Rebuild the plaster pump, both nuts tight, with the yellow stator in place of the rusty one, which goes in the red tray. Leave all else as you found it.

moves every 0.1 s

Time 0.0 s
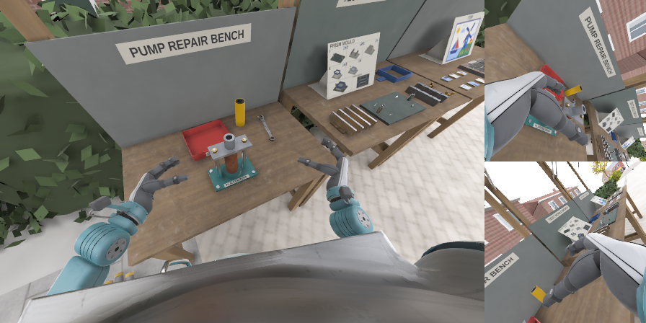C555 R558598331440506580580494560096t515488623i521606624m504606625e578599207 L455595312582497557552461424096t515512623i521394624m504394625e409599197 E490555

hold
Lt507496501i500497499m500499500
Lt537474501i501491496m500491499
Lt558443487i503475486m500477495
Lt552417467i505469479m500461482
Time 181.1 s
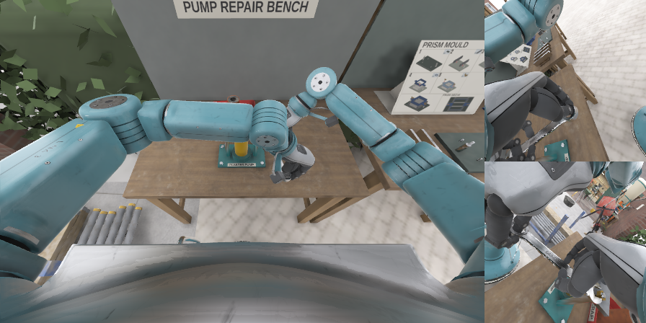C558 R527606330499600491404497471007t517531607i518561608m506545563e592572290 L537604303493600494404492473000t515460624i521448625m505447625e443555306 E500558

R511502508500486500500 L523502514500486499500
R506502506500491500500 L514502509501491500500
hold
L500500500t503475488i499520489m500509495
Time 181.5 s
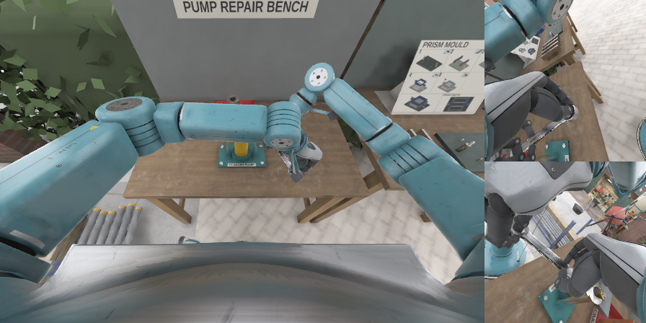C558 R529607332500600491408496461007t517531607i518561608m506545563e590570292 L542604306494600493408492463000t515460624i521448625m505447625e449555305 E500558

Lt502479491i499517491m500507496
L500500500500500499500
R500499501502500496500 L500500501502500496500
R500499501504499493500 L500500501504499493500e489503500
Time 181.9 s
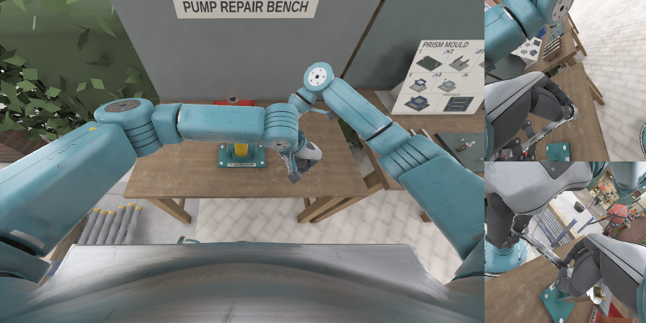C558 R529607332504600493408501461007t517531607i518561608m506545563e590570292 L542604307498600495407496462000t515460624i520447625m504447624e448556305 E500558

R499499500505498492500 L499500501505499492500
R499500500505498492500 L500500500504499492500
L500501500503499495500
hold
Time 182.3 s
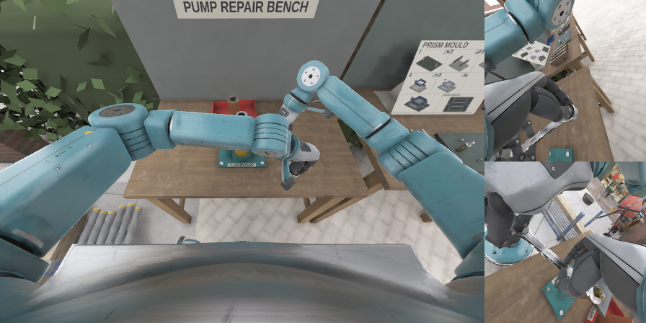C558 R529607332513599499409511459007t517531607i518561608m506545563e589568294 L543605307507600501408507461000t515460624i520447625m504447625e444559304 E500558

hold
hold
R499501502 L499502502
R498502503501500500500 L498503504
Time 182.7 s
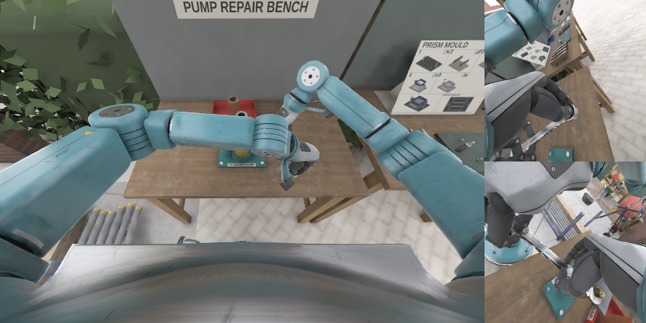C558 R529608333512599499409511459007t517531607i518561608m506545563e589568294 L542605308507600501408506461000t515460624i520447625m504447625e444559304 E500558

R497501505 L497503505
R496501505 L496502505501500500500
R495501506 L495501506
R496501506 L495501506
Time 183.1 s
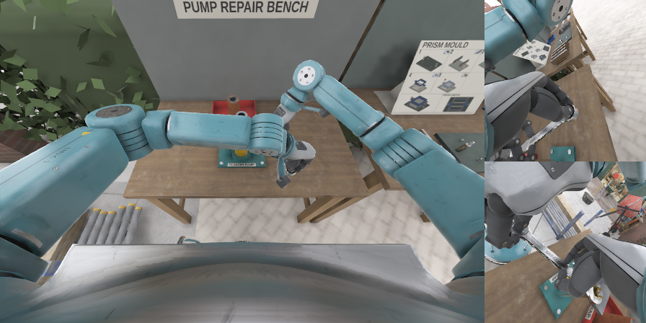C558 R527608335512599499409511459007t517531607i518561608m506545563e587568295 L541606310507600501408507461000t515460624i520447625m504447624e442559304 E500558

R496500505 L496500505
R497499504 L497500504
R497499504 L497500504
R497499504 L497500504
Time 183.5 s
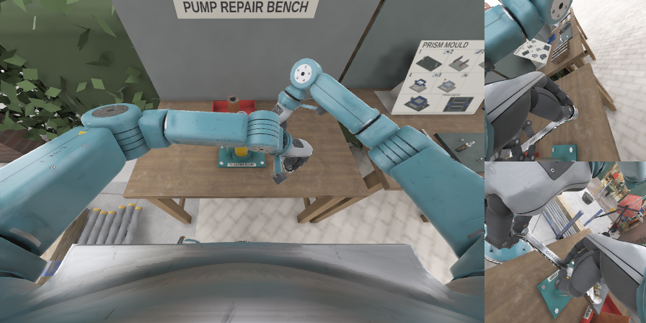C558 R526608337512599499409511459007t517531607i518561608m506545563e584567296 L539606312507600501408507461000t515460624i520447625m504447624e441559304 E500558

hold
hold
hold
R499501500500501500500 L495501499500503500500
R498502500500502500500 L491502497500505500500
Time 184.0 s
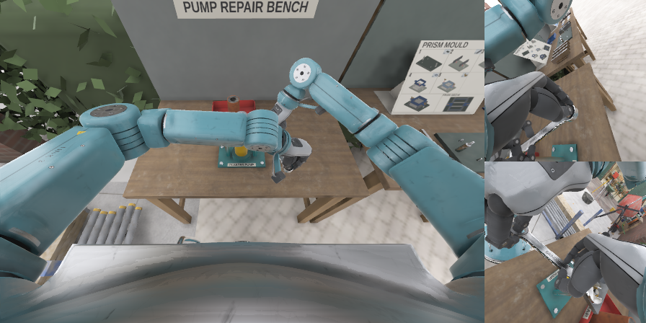C558 R525608337512599499409511460006t517531607i518561608m506545563e583567297 L538606312507600501408507462000t515460624i520447625m504447624e439558305 E500558

R498502500500502500500 L489501496500506500500t502476489i499518491m500508496
R499501500500502500500 L489501496500506500500t503474488i499521489m500510495
R500501501500502500500 L491501497t503472486i498525487m501512494
R500501501 Lt503472485i498527485
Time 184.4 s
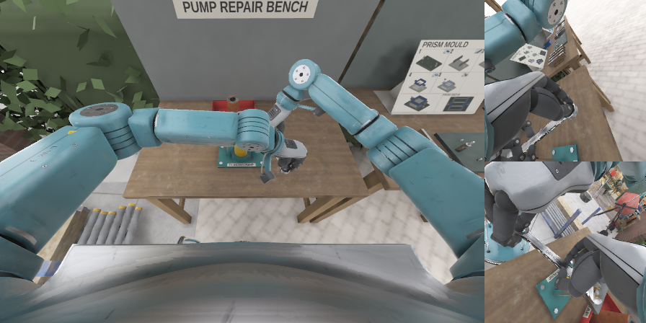C558 R524608337512599499408511462006t517532606i518561608m506545563e583568296 L535606311508600502405508469000t516456623i521443626m503445625e435558304 E500558

L495501498499501501500t502474486i497529485
hold
hold
R498501500500503500500 L490500495499503501500
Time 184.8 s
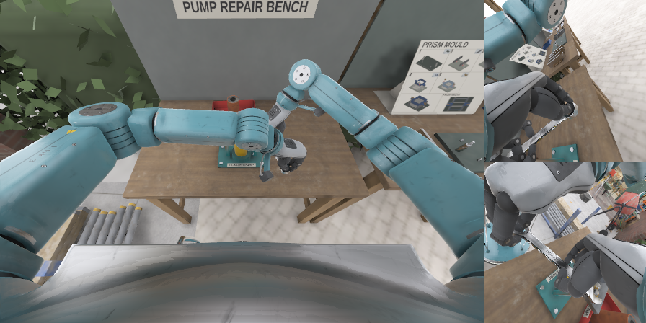C558 R524608337512599499408511463006t517532606i518561608m506545563e583568296 L535606311508600501405508470000t516456623i522443626m504445625e435558304 E500558

R496501499500506500500 L486500494499506501500
L488501494m501513493
hold
L495501497500501501500
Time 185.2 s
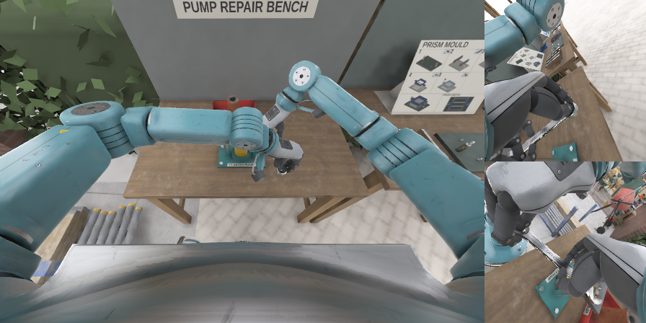C558 R523608336512599499406511467006t517532606i518561608m506545563e584569296 L533606310508600501404508474000t516456623i523443626m504445625e433557304 E500558

hold
R500501501500501499500 L495501497499501501500
R498501500500504499500 L490501496499504501500
R496501500500506500500 L486501495499506501500
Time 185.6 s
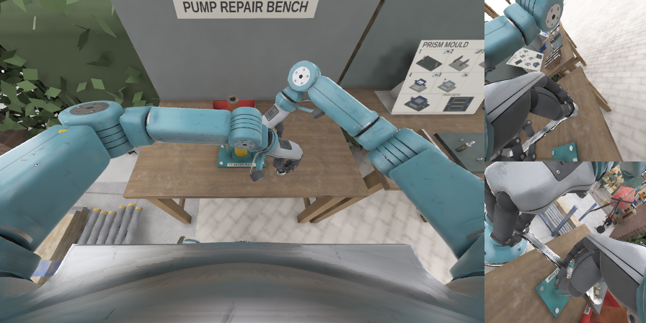C558 R523608336512599498405511470006t517532606i518561608m506545563e584569295 L532606310508600501403508477000t516456623i523443626m504445625e432557304 E500558

R497501500 L488501495499505501500t501475487m501514492
R499501500500502500500
hold
hold
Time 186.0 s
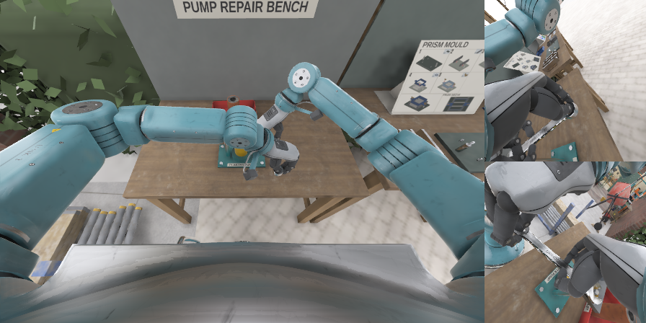C558 R522608336512599498404511473006t518532606i518561608m506545563e584569295 L530606309508600500402507481000t516456623i523444626m504446625e430557304 E500558

R498501500500503500500 L490501496500504501500
R496501500500506500500 L485501496500507501500
L487501496
R499501501500502500500
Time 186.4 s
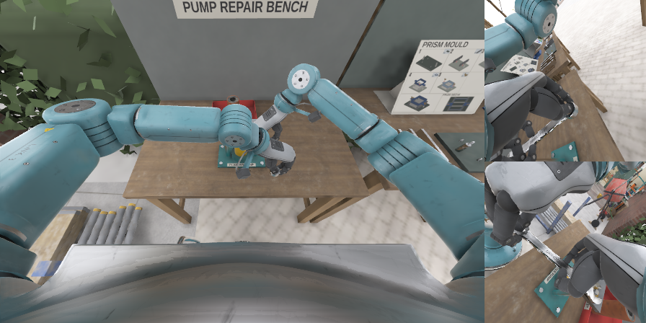C558 R521608336512599497403511478006t518532606i518561608m506545563e584570295 L527606309508600500401508486000t516456623i523443626m504445625e427556304 E500558

hold
hold
R498501500500503500500e503498500 L489501497499504501500t500476488i496530484
R497501500500506500500 L485501496500507501500e489493500
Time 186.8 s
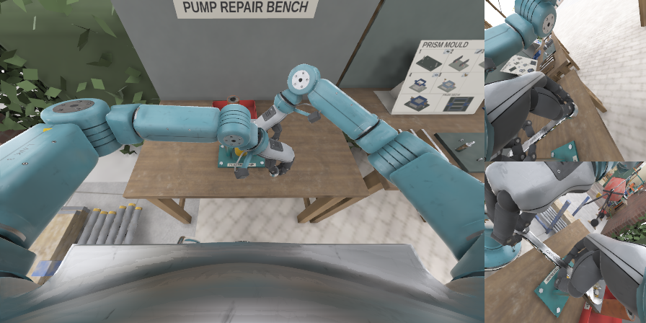C558 R520608336511599497403511480006t518532606i518561608m506545563e585570295 L526606308508600500401508488000t516456623i522443626m504445625e426555304 E500558

R497501500 L487502497t504471483i497526487m501512494e491493500
R498501500500502499500
hold
hold
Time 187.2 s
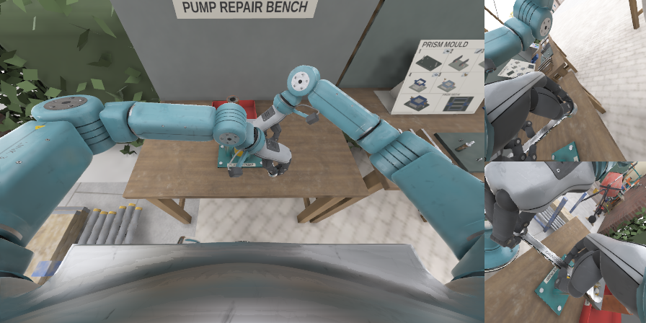C558 R520608336512599497402511484006t517532606i518561608m506545563e585569294 L525606308508600500401508492000t516452621i521439627m502443626e424554304 E500558

R500501501500498500500 L498502499499497502500
R501501501500497500500 L504502500499494502500
R501500501500496500500 L508501501499492501500
R502500501500496500500 L511500502500492500500
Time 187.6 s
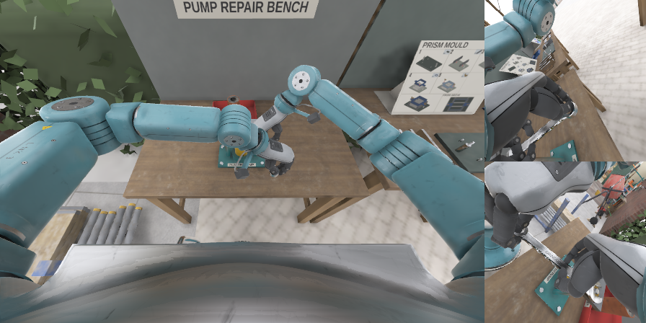C558 R521609336512599497402511481006t517531607i518561608m506545563e586569295 L527607308507600500401507485000t516454622i521442626m502444626e428555305 E500558

L508499502500494500500t503474486i499525489m502511494
Rt498505496i501493497 L504499501t502480490i499519492m502508496
hold
L500500500
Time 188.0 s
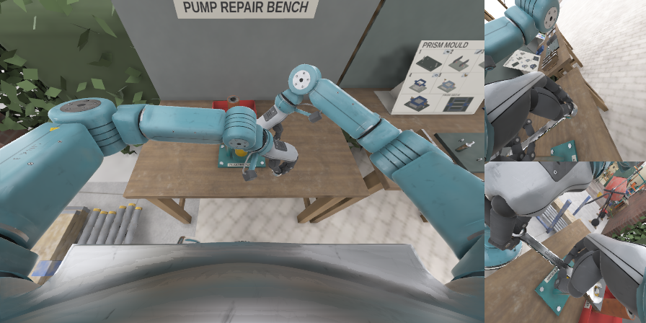C558 R522608336512599497403511479006t517531607i518560607m506545563e586569295 L529607309507600500402507480000t516455622i522443626m503445626e430556305 E500558

L500500499500501500500t503476487i498521491m502509495
L498500499500502500500t503473485i498523489m501510494
R499500500 L496499497500503500500t504470482i497525488m501512494
R500499497500499500500 L497499494m501511494
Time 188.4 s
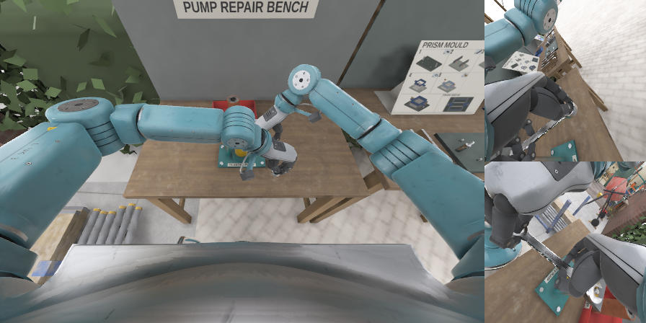C558 R521608336512599497403511479006t517531607i518560608m506545563e586569295 L528606308507600500402507483000t516454622i520442626m503444626e429555305 E500558

R501499494 L500499492t504473485i499524489m502510495
R501499494 L501500492t504473484m502511494
Lt505471483i499526488m501513494
Li500525488m501514493
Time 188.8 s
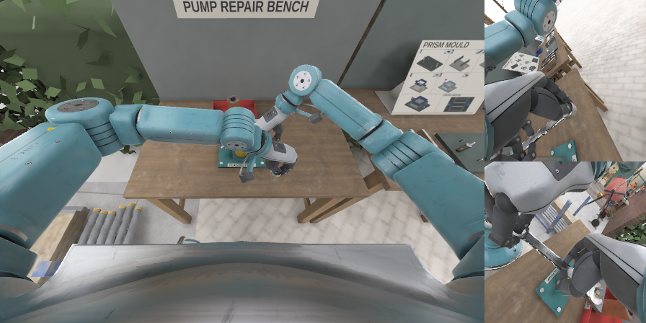C558 R522608334512599497403511479006t515531607i518560608m506545563e587569294 L528606307507600501402507482000t515454622i520442626m504442627e429556304 E500558

hold
R501500496
Rt501505496i501494498
R502500496500499500500 L502500494499500500500
R502500496500498500500 L503500494499499500500
L504500494
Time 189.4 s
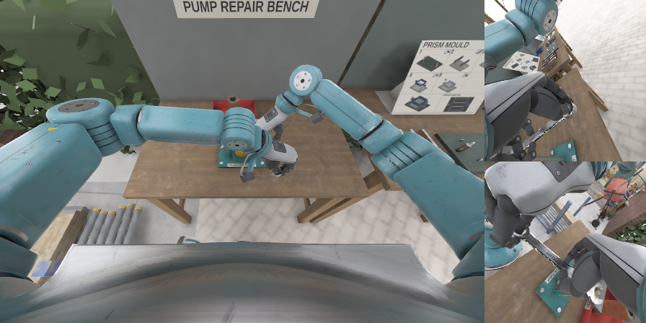C558 R522608334512599497403511478006t516531607i518560608m506545563e587569294 L529606307507600500402507481000t515454622i522443626m505442627e429556304 E500558

L501500494t507470482
R499500498500501500500 L498500495499503500500
R498500499500503500500 L495500496499504500500
R498499499 L496499496
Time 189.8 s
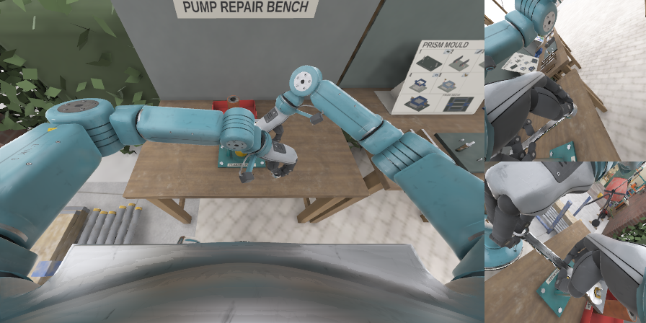C558 R522608334512599497403511479006t516531607i518560608m506545563e587570294 L528606307507600500402507484000t516454622i522442626m505443627e428556304 E500558

L498499496
R500500499500498500500 L501500497500499501500
hold
hold
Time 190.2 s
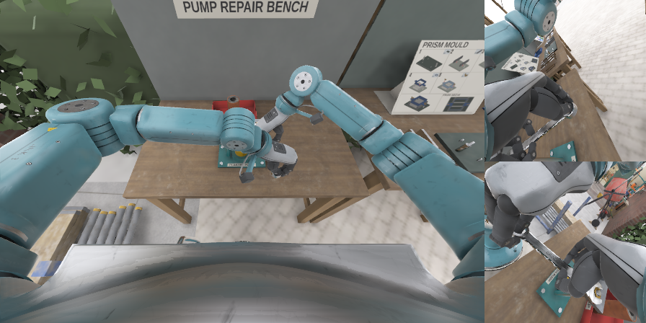C558 R522608334512599497403511478006t516531607i518560608m506545563e587570294 L528606307507600500402507483000t516454622i522442626m505443627e429556304 E500558

hold
R502498496499500500500 L503497493499500500500
R505496492 L505495489498500500500
R507495487 L507494484
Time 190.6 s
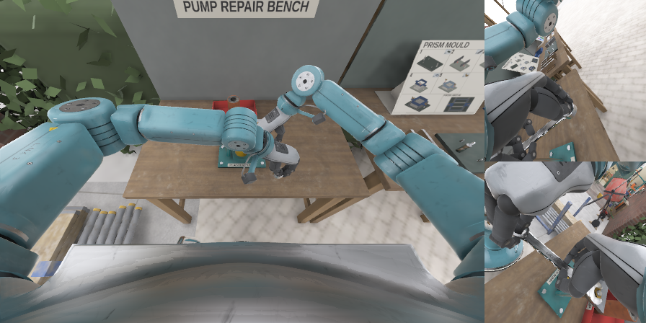C558 R523608332512599496403511478006t516531607i518560608m506545563e588569293 L530605305507600499402507482000t516454622i522443626m505443627e430556304 E500558

R506494484 L505494480499501501500t508470481
R493495485500502501500 L491496482500503501500
R478498488500504500500 L474499485499505500500
R469499490500505500500 L465501487499505500500e466496494
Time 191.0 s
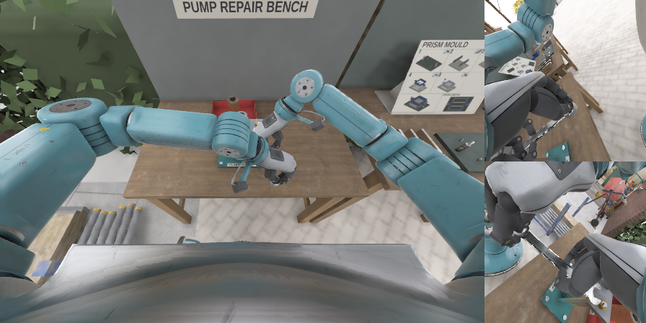C558 R518606326512599496402511482006t517531607i518560608m506545563e589571292 L523604299507600498401507487000t517454622i522442626m505443627e426555304 E500558

R467499491500504500500 L463500488500505500500t506476487i498520492m500512494e465493493
R468499493500504500500 L465500489500505500500t506477487e465492491
R468499495500505500500 L464501491499504501500t506473484i497522490m500513493
R467498499501505501500 L463500495499504501500t506470481i494524488
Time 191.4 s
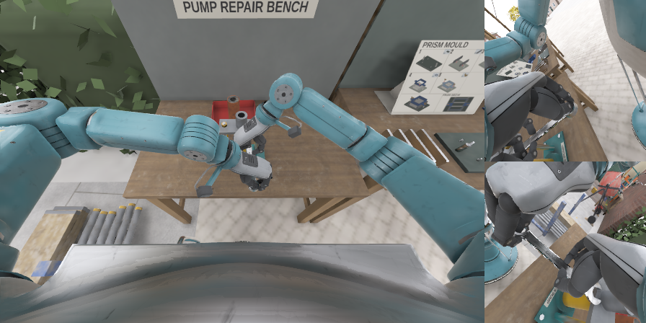C558 R505607323512599494401511488006t517531607i518560608m506545563e582573294 L508604295507600498400506493000t518454622i522442627m504444626e411552300 E500558

R467499502501505501500 L463500498500505500500
R467499505500505500500 L464500502500505500500i499525488
R468499508500505500500 L464501504499505501500t506471482
R472499511501505500500t500506495 L466501507499506501500
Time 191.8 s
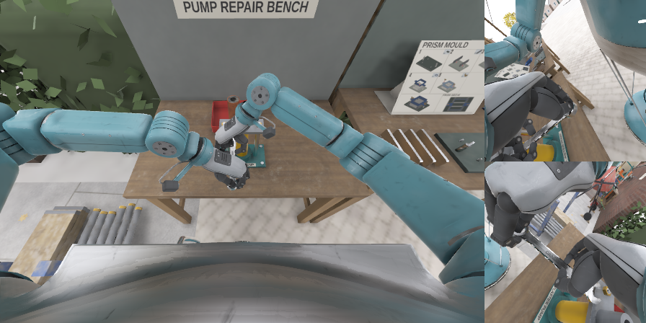C558 R491607324511599493401511495006t517531607i518560608m506545563e571573297 L493604297506600497400506500000t518454622i521442626m504444626e397549293 E500558

R477500512501506501500 L471501509500506500500
R486501512500505501500 L482502509500504500500
R494502510 L492503508
R499501507 L497503505
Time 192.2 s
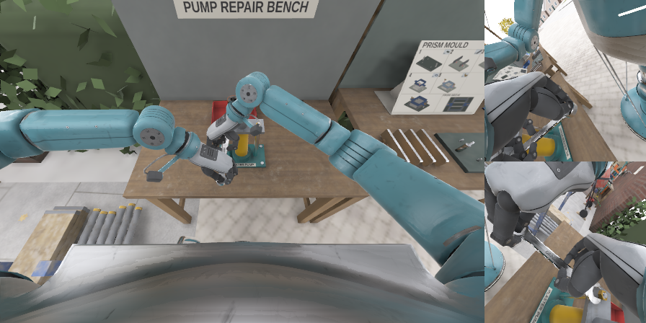C558 R486607328510599493401510500006t518531607i518560608m506545563e565572298 L487605300507600497400507505000t518454622i520442626m504444626e391547289 E500558

R500500504
R500499502501500500500
hold
R500499502501500499500 L500500499500500500500
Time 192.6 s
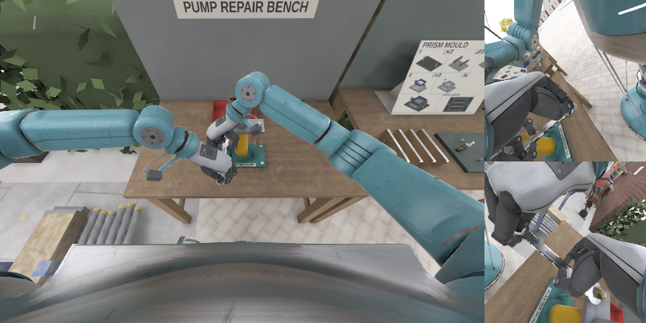C558 R486607328510599493401510500006t518531607i518560608m506545563e564572298 L486605301507600497400507505000t518454622i520442626m504444626e391547288 E500558

R500498502501500496500 L500501499501500497500
R499498502502500493500 L499501500501500493500
R498498502502500491500 L498501500502499491500
R498497503502500491500 L498501500502499491500
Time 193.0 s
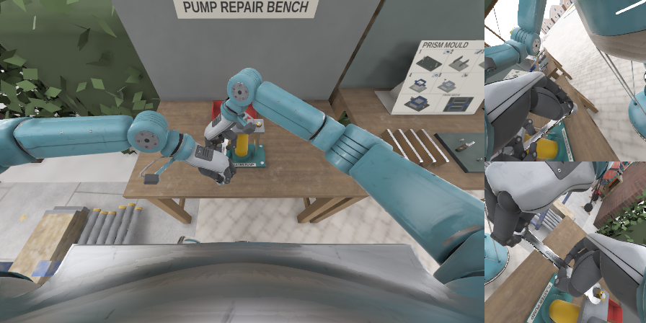C558 R486607329520598495402520499006t518531607i518560608m506545563e561569300 L486605301517599500401517505000t518454622i520442626m504444626e388549285 E500558

R499498502502500494500
L500501500500500498500
hold
hold
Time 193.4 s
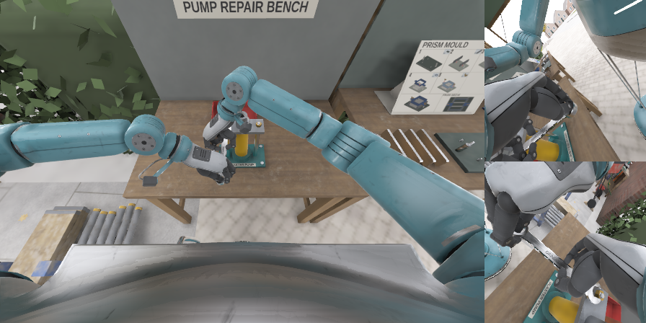C558 R486607329524597496403524500006t518531607i518560608m506545563e559567300 L486605301520598500402520505000t518454622i520442626m504444626e386550283 E500558

R501499504500500499500 L500500501
R501500505499501499500 L500501503499500499500
R501501507499501499500 L500501504t505470481i499524489m500511494
R500501507 L500501505
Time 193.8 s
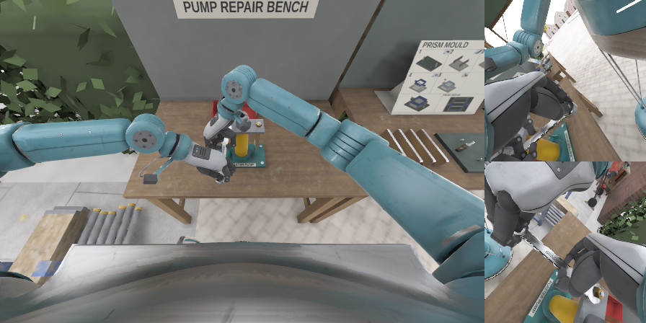C558 R486607330525597495403525500006t518531607i518560608m506545563e558567301 L486605302521598499402521505000t517454622i521442626m503444626e386551283 E500558

R499500508 L499502505499500500500
R499500509 L499503507t505473484i498522491m501509496
R499501509 L498503507t504478488i498518493m501506497
R499501508 L498502506t505475485i499521491m502508496
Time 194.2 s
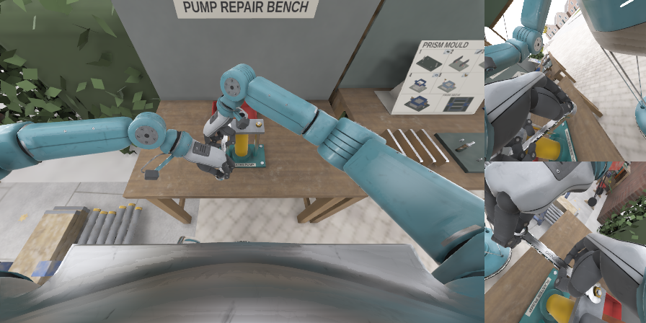C558 R485608333525597495403525500006t518532607i518560608m506545563e556566301 L486606305521598499402521505000t517453621i520441627m502444626e387551283 E500558

R499500507 L499501505t506471482i500525489m502509496
R500499507 L499500504t506470481i497524489m502510495
R499499507 L499500505i492519491m501512494
R499499506 L499500505i495522490
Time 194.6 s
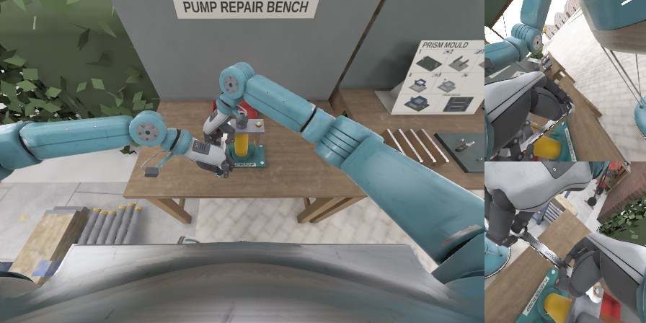C558 R485608335525597495403525500006t518532607i518560608m506545563e554565302 L485606306521598498402521505000t513452621i518441627m503441627e387552284 E500558

Li499524489m502516492
Li502527488m502514493
Lt506474484i499524490m501511495
Lt504480489i500519493m500509496
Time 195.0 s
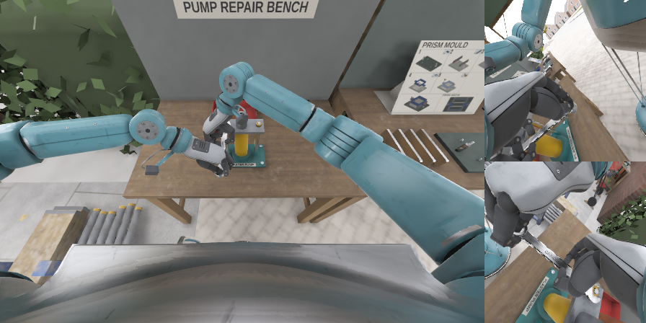C558 R485608336525597495403525500006t519532607i518560608m506545563e554565302 L485606308521598499402521505000t518453621i523441627m503444626e387551284 E500558

Li498518493m501508496
Lt504478488
R498500503500503500500 L495501501500503500500t503479489m501507497
R494501503500508500500 L485502502500508500500t504478488i498520492m501509496e497498497
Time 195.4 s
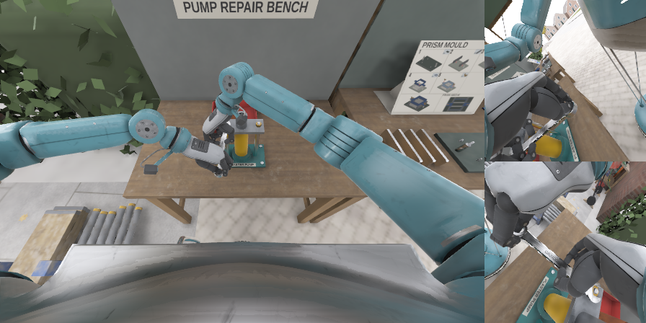C558 R484608336525597494403525503006t519532607i518560608m506545563e554565302 L483606308521598498403521508000t518453621i521441627m503443626e387552284 E500558

R492501504500512500500 L478502503500512500500t504475485i499523490m501510495
R491501504500513500500 L476501504500514500500t505472482i498525488m501511494
R491500505500513500500e497496501 L476501505500514500500t505471482i500527488m501512494
R492500505500514500500e499492503 L476501507500514500500i503528487
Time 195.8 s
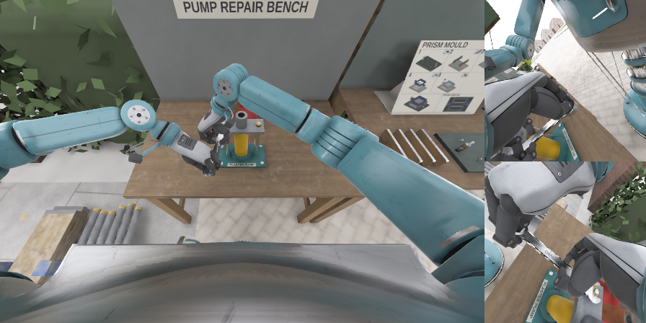C558 R480608336523597490405525520006t519532607i518560608m506545563e552565301 L474606309521598494406521527000t520452621i522441627m503444626e385552282 E500558

R492500506500514500500e500490504 L476500506500514501500t503472482i498526488
R493500506501513500500e499489505 L477500506500514501500
R493500506501513500500e498489504 L477500508500514500500
R493500507500514500500t497505496e497488504 L477501509500514500500
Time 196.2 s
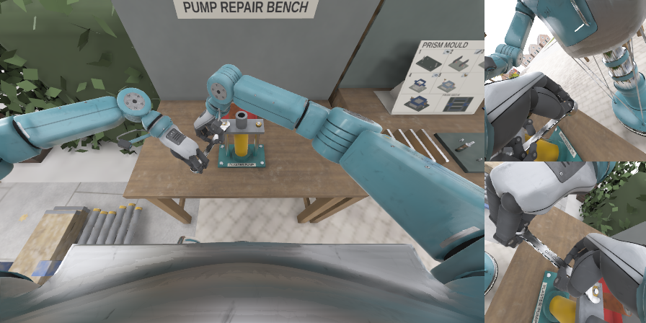C558 R476608337521597486411525538006t519532607i518561608m506545563e551561303 L465606312520598490413522545000t520451621i522440627m503444626e386552283 E500558

R494501507500514500500e497488504 L477501511500513501500
R494501508500513500500e496487504 L477501512500514501500
R495500508500513500500e496487503 L478500513500514501500t501473482
R495500508500514500500e495488503 L479501514500514501500
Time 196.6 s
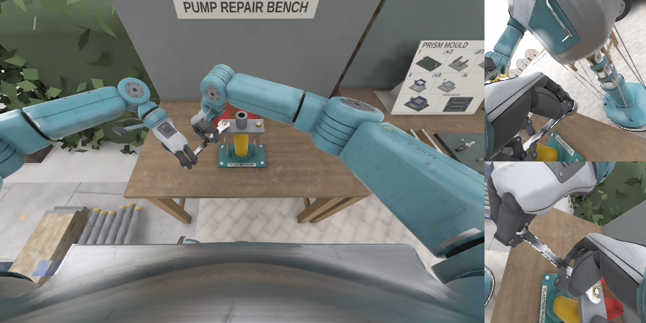C558 R472608339518597482419525554006t518532607i518561608m506545563e549555305 L457607317517598487424522561000t520451621i522440627m503444626e389552286 E500558

R496501508500514500500e493490503 L479501516500514501500
R496501509500513500500 L480501517500514501500
R498500508500511500500 L484500514500510501500
L491500508500505501500t500474484
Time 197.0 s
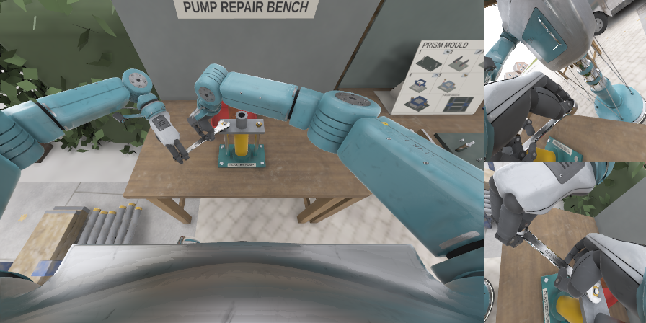C558 R470608341514597479429525566006t518532606i518561608m506545563e546552305 L450606322515597484435522573000t520451620i522440627m503443626e395551291 E500558

R503501503
hold
Rt501501500i501493496
Rt502500501
Ri501493497
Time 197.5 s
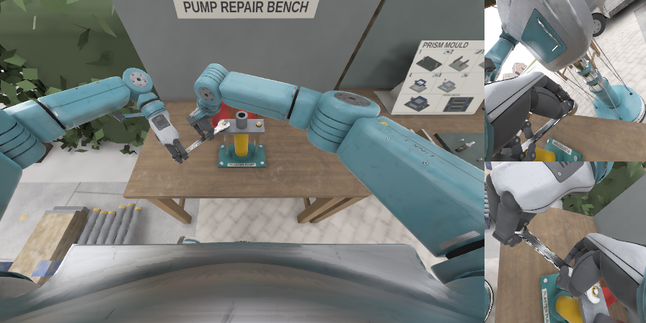C558 R470608342514597479429525566001t518536604i518560608m506545563e546552305 L450607322515598483436522573000t520451621i522440627m503444626e396551291 E500558

hold
Lt499474483
hold
L500500500501498501500
R504501499500499499500 L503500497501496501500
R505501499500498499500 L505500495500495501500
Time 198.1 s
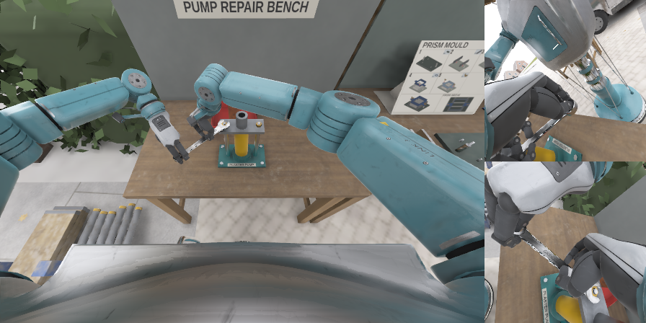C558 R470608342515597479429525566001t518536604i518560608m506545563e546552305 L451607321515598485433521571000t520451621i522440627m503443626e395551291 E500558

R505501499500498500500 L505500495500495501500
L504500496
L502500498500498500500
Lt498474483
